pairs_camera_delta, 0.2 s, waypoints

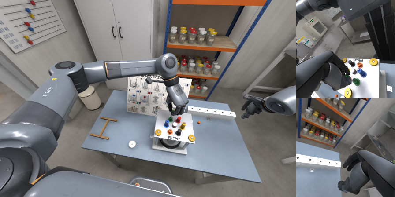R 505 74 541, 0 68 74, 64 -56 52, 41, tips 17 18 123, 26 75 125, 6 75 124, -13 40 66. L 119 62 497, 1 67 74, -57 -61 55, 6, tips 17 -32 124, 24 -54 125, 6 -55 125, -14 -43 56. Base. Head 10 48. Camera 671, 0 -67 -74

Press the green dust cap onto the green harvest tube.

R: position x=+0 y=+0 z=+0 grip=+1 thumb thumb_x=+0 thumb_y=+0 thumb_z=+0 index index_x=+0 index_y=+0 index_z=+0 middle middle_x=+0 middle_y=+0 middle_z=-1 ring ring_x=+0 ring_y=+0 ring_z=+0 | L: position x=+0 y=+1 z=+0 grip=-6 thumb thumb_x=+1 thumb_y=-15 thumb_z=-4 index index_x=+0 index_y=+6 index_z=-2 middle middle_x=+0 middle_y=+11 middle_z=-5 ring ring_x=+0 ring_y=+0 ring_z=+0 | base forward=+0 left=+0 turn_left=+0.0
